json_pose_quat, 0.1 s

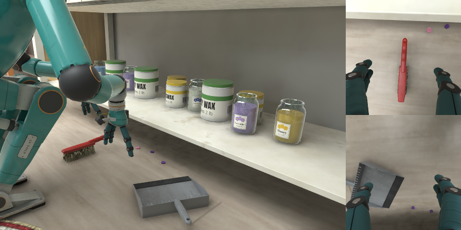R 352 -260 193, 0 0 -100, 0 100 0, 126, tips 0 -75 146, 12 74 147, -12 74 147. L 463 114 194, 28 6 -96, 2 -100 -6, 126, tips 0 75 145, 12 -74 147, -12 -74 147. Camera -159 -1048 628, 67 67 -32, 71 -71 2
{"right": {"position": [0.352, -0.260, 0.193], "rotation": [0.002, -0.001, -1.000, 0.001], "gripper": 0.126, "thumb": [0.000, -0.075, 0.146], "index": [0.012, 0.074, 0.147], "middle": [-0.012, 0.074, 0.147]}, "left": {"position": [0.463, 0.114, 0.194], "rotation": [0.032, -0.989, -0.004, -0.142], "gripper": 0.126, "thumb": [0.000, 0.075, 0.145], "index": [0.012, -0.074, 0.147], "middle": [-0.012, -0.074, 0.147]}}

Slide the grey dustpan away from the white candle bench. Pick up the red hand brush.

{"right": {"position": [0.354, -0.260, 0.174], "rotation": [0.002, 0.000, -1.000, 0.000]}, "left": {"position": [0.464, 0.113, 0.176], "rotation": [0.032, -0.989, -0.003, -0.142]}}
